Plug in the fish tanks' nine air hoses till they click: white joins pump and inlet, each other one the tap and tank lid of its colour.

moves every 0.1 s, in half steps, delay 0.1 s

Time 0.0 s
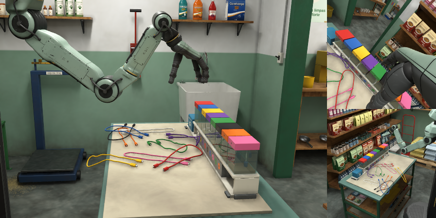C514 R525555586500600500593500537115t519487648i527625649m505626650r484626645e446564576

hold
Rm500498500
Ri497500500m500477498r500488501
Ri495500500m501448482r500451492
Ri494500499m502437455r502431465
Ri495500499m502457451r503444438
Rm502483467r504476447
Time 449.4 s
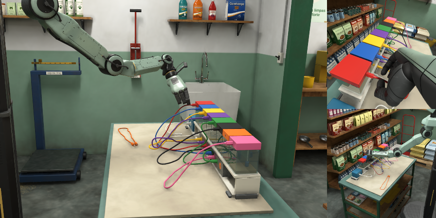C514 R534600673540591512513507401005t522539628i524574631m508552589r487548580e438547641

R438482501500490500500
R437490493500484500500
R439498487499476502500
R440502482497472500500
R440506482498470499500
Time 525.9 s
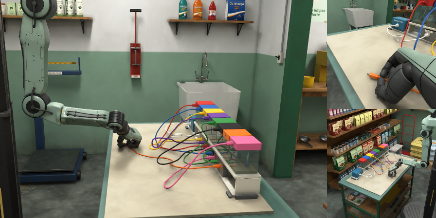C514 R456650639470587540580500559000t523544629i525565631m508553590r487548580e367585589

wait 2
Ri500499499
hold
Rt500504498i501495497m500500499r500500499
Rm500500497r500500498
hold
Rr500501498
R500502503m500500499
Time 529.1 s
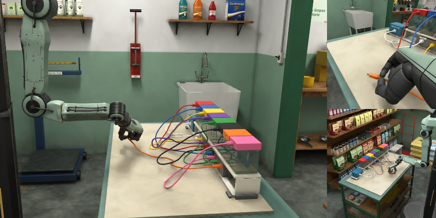C514 R458638636471587540580500559000t523544628i525564631m508553585r487549575e367585589

R517438437498502499500
R519442428498504499500
R518450423498510499500
R519458418498516499500
R518464414498522499500m500500501
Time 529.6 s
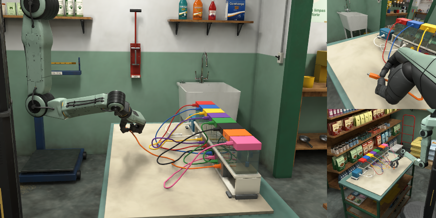C514 R463623617475587542584498554000t523544628i525564631m508553585r487549575e370585591

R519468413498526499500r500500501
R520472411498528499500
R520476411496532499500
R521478409496540499500
R523480411497546498500
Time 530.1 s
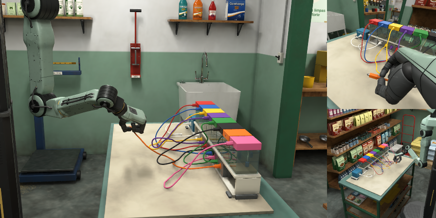C514 R469615592489588546596497528000t523544628i525565631m508553586r487549576e372585592

R524480412497554498500t500505498i501495497
R526482416496558499500i501494497
R529482418496560499500t500506498m500500499r500500499
R534484419496562499500t500506497i501493496
R538484423496562499500t500507497
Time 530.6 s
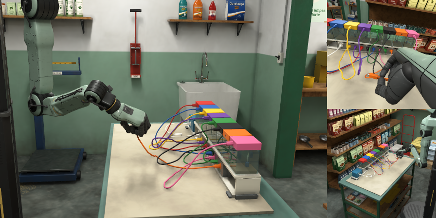C514 R477609569514589543597496476000t523545629i525565631m508553585r487549576e371585594

R541484430494562498500t501508496i502492495r500500499
R543486440493560499500i502491495m500500499
R544488445494558501500t501509496
R549490452497556500500i501490494
R554492458496552499500t501510495m500500499r500500499
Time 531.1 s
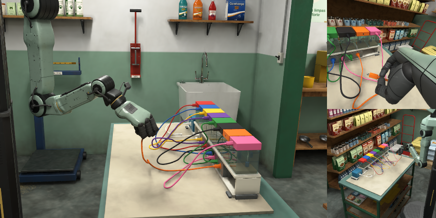C514 R489606550534590526569495428000t523545629i525564631m508553584r487549575e373585592

R564492462496550499500t501511495i502489494
R577492464497548500500t501511494i502489493
R588496476497544500500t501512494i502488493m500500499
R594502488497538500500
R595504499497532500500t501513493i501487492r500500499
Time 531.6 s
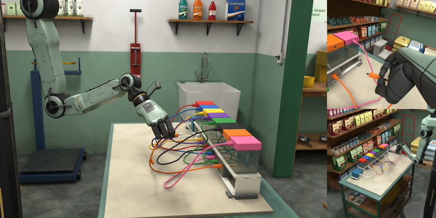C514 R510604541541591508532494405000t523545629i530563631m508553583r487549574e392584585

R595504507497526500500t501513493i495490493
R594504511499518502500t503512494
R594502514500512500500t504512494i501488493
R588500514500506500500
R577500513500502500500t504513493i501487492
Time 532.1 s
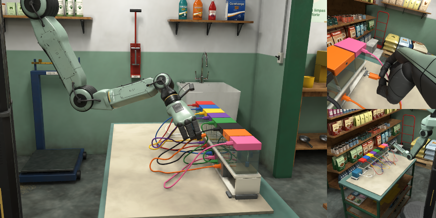C514 R536606543541591499513493401000t520546628i528563631m508553582r487549573e419576584

R558500511t504514492m500500499
R535498508498500499500t504515492i500486491
R513498503r500501499
Rt505516492i502485490m500500499
Rt505516491m500501498r500501498
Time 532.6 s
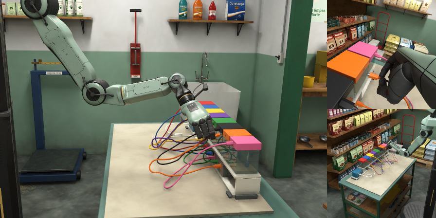C514 R548605544541591498512493401000t519546628i525563631m508553581r487550572e432569584

R500500500t505514493i503487491m500500497r500501497
Rm500500497r500501497
Rm500501497r500501497
Rt505512494i503488493
R500500500t504510495i502490494r499500500
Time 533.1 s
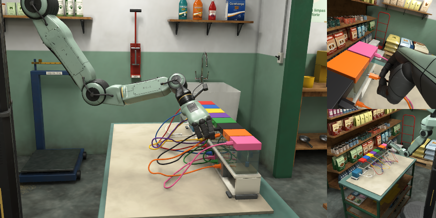C514 R548606544541591498512493401000t519546628i525563631m508554577r487552568e432570584

R508496496t504507497i502493496m500499501r500499502
R516494493t504506497i501494496m500499503r500499503
R515496494t504507497i501493496m500499503r500499503
R511498499t504508496i501492495m500500503
R509498502
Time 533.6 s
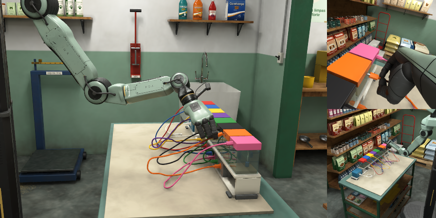C514 R551605543541591498512493401000t519546629i525563631m508553580r486550571e434568583

R507498503t504509496i502491495
R506498502t504510495i502491494m500500499
Ri502490494r500500499
Rt505511495
Ri502489493
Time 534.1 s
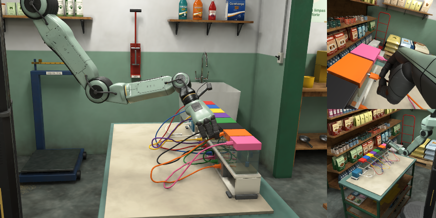C514 R552605544541591498512493401000t519546629i525563631m509553580r486550571e435567583

R503498502t504512494m500500501r500500501
R503496505i502488492
R502494507t504513493m500500502
R501494506i501487491m500500501
R507494508t505514493m500500499
